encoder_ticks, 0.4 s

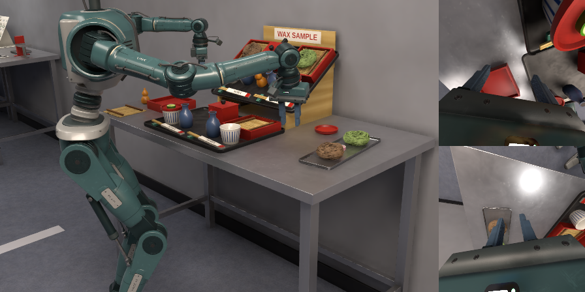R joints 72 37 -51 51 -109 94 127, 617 -349 159, 10 18 -98, -87 50 0, 32. L joints 83 81 -85 102 89 -88 21, 402 446 159, 0 0 -100, 1 -100 0, 88. Torso joints 428. Base. Camera 272 -1805 606, 8 94 -33, 99 -10 -3
2864,2465,1470,2625,802,3116,3495,32,2997,2975,1075,3212,3055,1042,2289,88,428,0,0,2048

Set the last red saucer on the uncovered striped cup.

2865,2464,1469,2621,802,3115,3493,32,2997,2973,1075,3211,3055,1041,2290,88,428,8,-9,2080
